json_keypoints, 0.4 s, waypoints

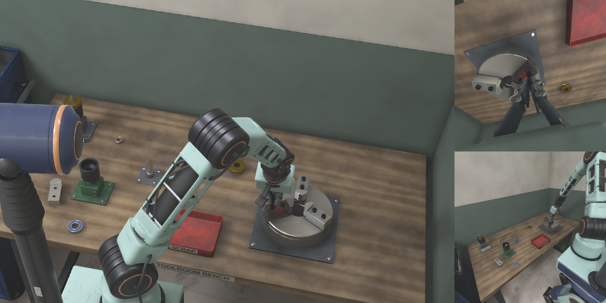R 470 -272 149, 33 -1 -94, 2 100 0, 5. Base. Camera -752 -324 1592, 68 11 -72, 18 -98 3
{"arm": {"points": [430.3, -270.2, 262.2, 469.8, -284.1, 149.0, 470.4, -258.9, 148.9]}, "base": [0.0, 0.0, 0.000]}

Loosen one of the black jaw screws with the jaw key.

{"arm": {"points": [428.6, -267.2, 255.9, 469.7, -278.5, 143.3, 470.1, -258.4, 143.2]}, "base": [-0.1, -0.1, 0.000]}
